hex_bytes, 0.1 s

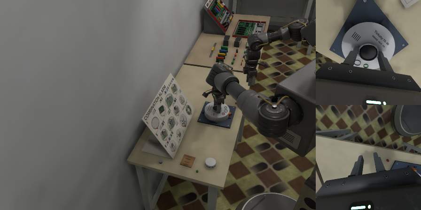R 489 1120 1475, 0 100 0, 4 0 -100, 30. L 261 1171 1303, 0 100 0, -11 0 99, 57. Base. Camera 1227, -6 65 76, 100 9 0

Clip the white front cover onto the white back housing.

800800800800800800B9E80C7FE80B800800800590800800800
